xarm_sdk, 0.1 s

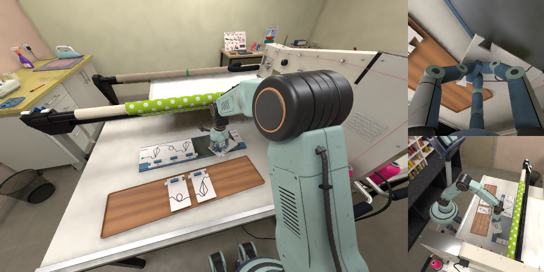R 500 1 75, 0 -3 -100, 45 -90 3, 10, tips 0 -12 143, 11 9 144, -9 9 144. Base. Head -14 44. Camera 55 190 630, 70 -17 -70, -24 -97 0
arm.set_servo_cartesian([499.6, 1.5, 75.4, 178.3, 0.6, 26.4])
arm.set_gripper_position(62)
arm.move_thumb(0.0, -12.3, 143.0)
arm.move_index(11.3, 8.7, 144.0)
arm.move_middle(-9.4, 9.0, 143.6)
base.move(0.0, 0.0, 0.0)
head.move(-14.0, 44.1)

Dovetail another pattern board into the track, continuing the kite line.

arm.set_servo_cartesian([513.8, 20.7, 75.4, 178.3, 0.6, 50.9])
arm.set_gripper_position(101)
arm.move_thumb(0.0, 9.2, 129.7)
arm.move_index(-16.7, -11.3, 120.0)
arm.move_middle(14.6, -12.0, 121.6)
